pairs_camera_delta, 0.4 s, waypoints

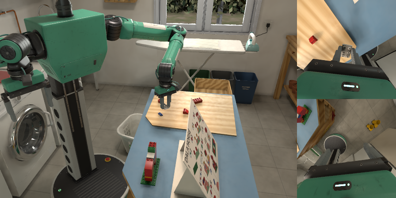R -378 35 799, 2 86 51, -71 37 -60, 110. L 92 35 1333, 3 86 50, -86 27 -42, 31. Base. Camera 840, -2 -86 -50

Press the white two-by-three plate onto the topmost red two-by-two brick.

R: position x=+0 y=+2 z=-1 rotation rx=+0.1 ry=+0.0 rz=+0.0 | L: position x=-48 y=+36 z=-100 rotation rx=+0.9 ry=+18.5 rz=+11.4 grip=-10 | base forward=+0 left=+0 turn_left=+0.0
